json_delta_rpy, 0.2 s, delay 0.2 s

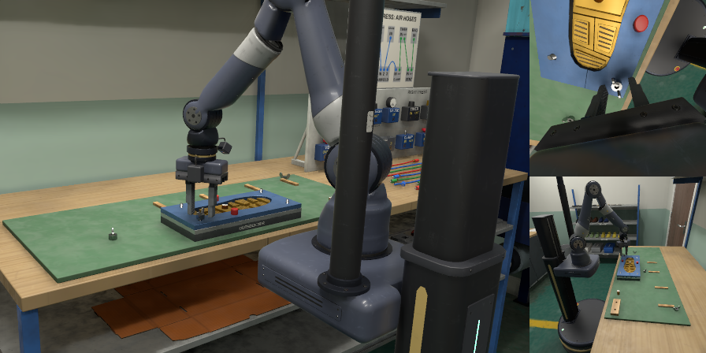R 385 158 77, 0 0 -100, -83 -56 0, 40. Base. Camera -616 796 457, 75 -62 -24, -63 -78 4

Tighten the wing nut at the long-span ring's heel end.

{"arm": {"position": {"x": -8.4, "y": -21.4, "z": 0.7}, "rotation": {"roll": 0.0, "pitch": 0.0, "yaw": 4.7}}}
